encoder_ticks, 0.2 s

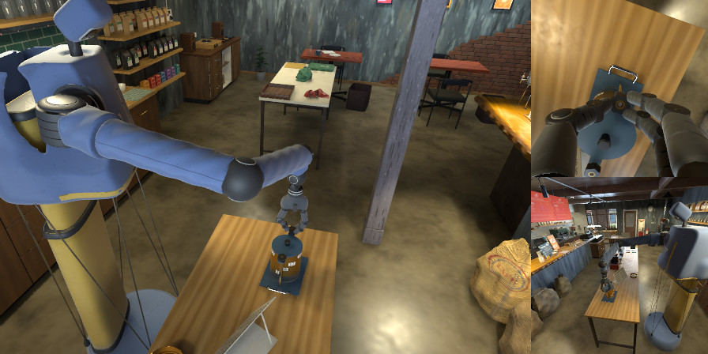R joints 82 25 -101 85 -76 -7 154, 814 -108 189, 0 -2 -100, 100 -9 0, 19, tips 0 -23 176, 15 21 177, -15 16 177. Torso joints 918. Base. Camera 585 -1206 1146, 8 84 -53, 100 -8 3
2983,2338,896,3015,1186,1972,3806,19,0,-23,176,15,21,177,-15,16,177,918,0,0,2048

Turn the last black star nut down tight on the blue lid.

2984,2336,896,3014,1189,1969,3803,16,0,-24,176,15,22,177,-15,17,177,918,0,0,2048
